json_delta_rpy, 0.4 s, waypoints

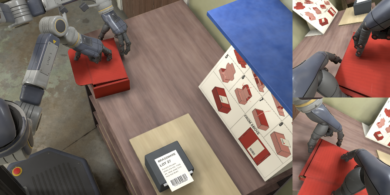R 402 190 852, -4 12 -99, 94 -32 -7, 96, tips 16 -12 123, 23 104 125, 6 106 125, -10 40 66, -21 39 60. L 501 236 816, -27 -17 -95, -52 85 0, 96, tips 16 9 122, 23 -100 126, 7 -106 125, -10 -40 66, -21 -39 59. Base. Camera 210 -648 1878, 24 48 -84, 90 -45 0

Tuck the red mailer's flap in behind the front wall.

{"right": {"position": {"x": -6.7, "y": 2.3, "z": -16.9}, "rotation": {"roll": -4.6, "pitch": -14.2, "yaw": 1.1}, "thumb": {"thumb_x": 0.0, "thumb_y": 0.0, "thumb_z": 0.1}, "index": {"index_x": 0.1, "index_y": 1.7, "index_z": -0.2}, "middle": {"middle_x": 0.2, "middle_y": 0.7, "middle_z": 0.1}, "ring": {"ring_x": 0.0, "ring_y": 0.1, "ring_z": -0.3}, "little": {"little_x": -0.6, "little_y": 0.0, "little_z": 0.7}}, "left": {"position": {"x": 0.2, "y": -0.3, "z": 0.0}, "rotation": {"roll": 0.0, "pitch": 0.0, "yaw": 0.1}, "thumb": {"thumb_x": 0.6, "thumb_y": -1.7, "thumb_z": 1.0}, "index": {"index_x": 1.3, "index_y": -5.7, "index_z": -1.0}, "middle": {"middle_x": 0.0, "middle_y": -0.2, "middle_z": 0.0}, "ring": {"ring_x": 0.0, "ring_y": 0.0, "ring_z": -0.2}, "little": {"little_x": 0.3, "little_y": 0.6, "little_z": -0.3}}}
